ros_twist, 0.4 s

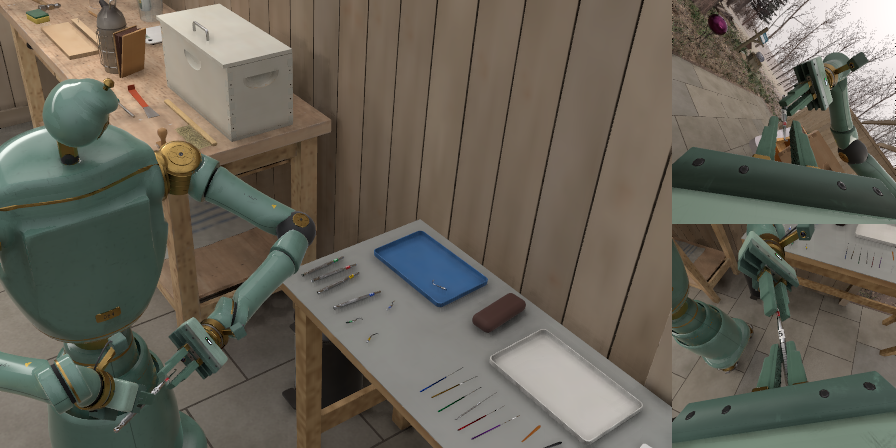R 588 -73 241, -23 64 -74, 84 51 18, 9. L 552 -9 225, 50 -86 7, -65 -31 69, 18. Camera 1563 -346 1291, -67 47 -57, 56 83 2

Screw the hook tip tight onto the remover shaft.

right_twist: {linear: {x: 0.000, y: 0.000, z: 0.000}, angular: {x: 0.00, y: 0.00, z: 0.00}}
right_gripper: {position: 0.000}
left_twist: {linear: {x: -0.001, y: 0.002, z: 0.001}, angular: {x: -0.99, y: 1.69, z: -0.14}}
left_gripper: {position: 0.018}
